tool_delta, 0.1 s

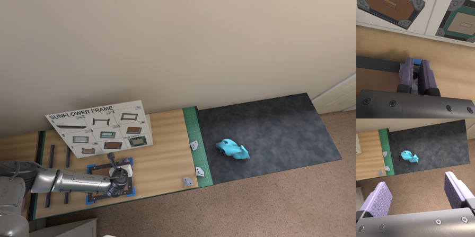R 416 259 -10, -3 85 53, 98 -8 18, 94. L -280 874 101, -12 76 63, 98 0 19, 12. Base. Head 10 68. Camera 933, 0 93 37, 100 0 0

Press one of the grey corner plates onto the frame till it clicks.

L499500500500500500494 B500500500 E499500
